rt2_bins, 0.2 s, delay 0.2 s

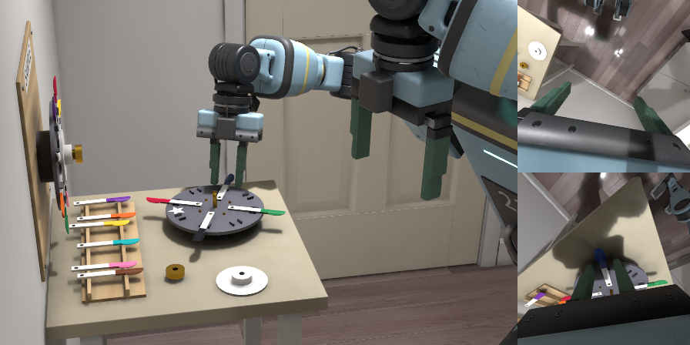R 374 -504 43, 21 21 -96, -73 69 -1, 34. L 475 53 322, 0 0 -100, 0 100 0, 110. Base. Camera 1056 701 735, -47 -76 -44, -85 53 0

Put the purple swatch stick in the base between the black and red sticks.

0 136 126 148 129 127 117 177 128 128 128 128 128 128 0 128 128 128
